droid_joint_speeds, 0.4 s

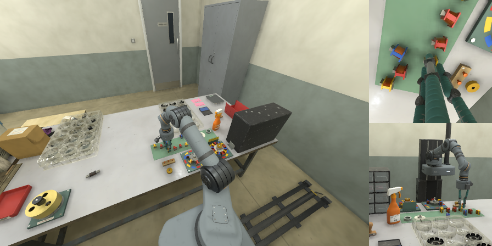R joints 27 -39 59 75 -15 54 23, 646 24 40, 0 0 -100, -43 -90 0, 23. Torso joints 758. Base. Camera 19 137 820, 71 -28 -64, -37 -93 0

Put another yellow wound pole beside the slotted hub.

[0.00, 0.00, -0.06, 0.03, -0.01, 0.04, -0.01, 1.00, 0.000, 0.000, 0.000, 0.000]
